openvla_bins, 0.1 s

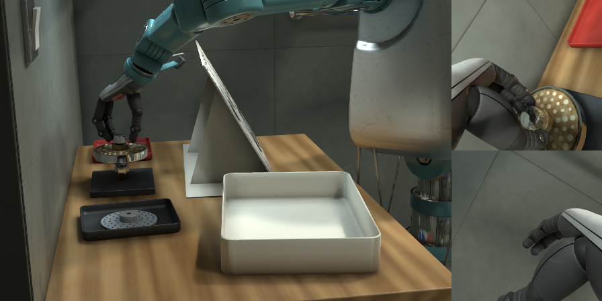R 378 -112 1978, -35 71 61, -22 -70 68, 70, tips 15 4 125, 21 89 125, 4 90 125. L -215 -32 1493, 3 97 25, 92 7 -39, 35, tips 16 -22 124, 21 -71 125, 4 -72 125. Base. Camera 465, -2 -97 -26

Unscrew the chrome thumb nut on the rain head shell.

128 128 128 128 128 128 185 128 128 128 128 128 128 128 128 128 128 128 128 128 153 135 92 128 128 128 128 128 128 128 128 128 128 128 128
